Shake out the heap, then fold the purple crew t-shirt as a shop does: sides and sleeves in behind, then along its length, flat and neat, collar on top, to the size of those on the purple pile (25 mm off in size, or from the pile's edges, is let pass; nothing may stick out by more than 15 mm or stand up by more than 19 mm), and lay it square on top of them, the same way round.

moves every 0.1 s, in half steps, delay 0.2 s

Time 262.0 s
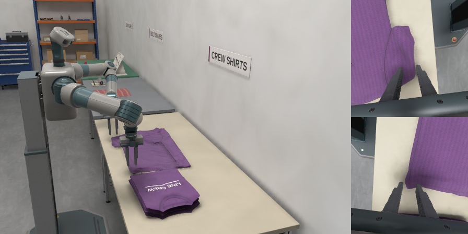C521 R438738674499600500594501533034e448630599 L389737789500600500405500468036e369632862

R495532498 L495528498e485540502
hold
hold
hold
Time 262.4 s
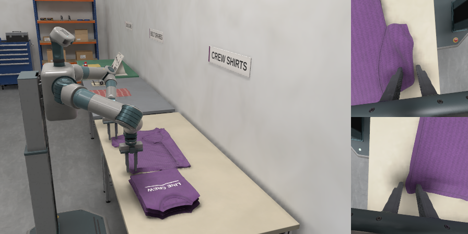C521 R438746673499600500594501533034e448636600 L388745788500600500405500467036e368641862

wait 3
L498500501
hold
hold
L498500501
R500500500 L498502501
R499502498 L498504501
hold
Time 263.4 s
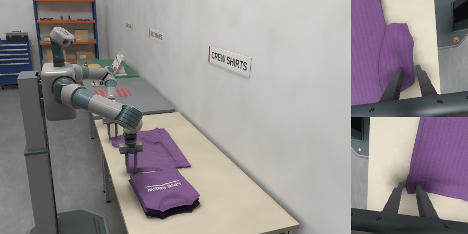C521 R438746673500600500594500533034e448636600 L389746788500600500405500467036e367642862

L497504499
R498500501 L497504499
R498500501
R498502501
